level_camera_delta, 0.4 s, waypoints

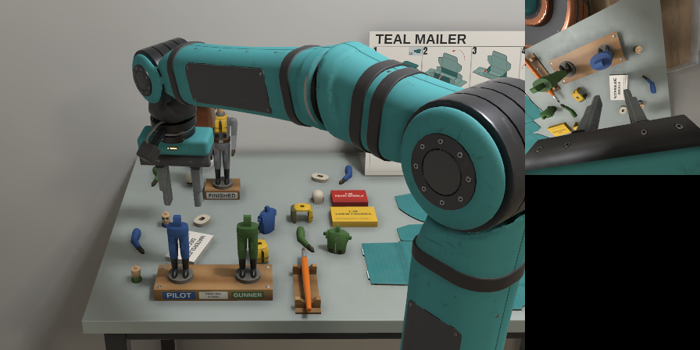R -130 580 1030, 4 100 9, -99 3 13, 40. Base. Camera 718, 0 46 89, 100 0 0

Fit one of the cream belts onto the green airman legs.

R509558605540533488501 B500500500
